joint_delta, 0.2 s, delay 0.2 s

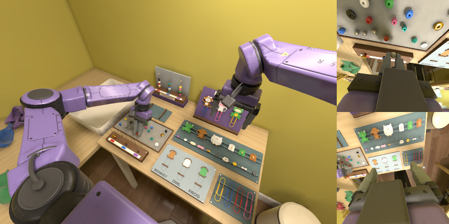R joints 134 2 57 78 113 93 -151, 488 39 286, 0 0 -100, 0 -100 0, 94. L joints 89 72 75 100 59 118 168, 396 388 60, -42 -1 -91, 2 -100 0, 15. Torso joints 771. Base. Camera 118 42 654, 57 36 -74, 53 -85 0

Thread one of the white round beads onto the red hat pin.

R500499500500500500501500 L648614475555377717319495 B500500500
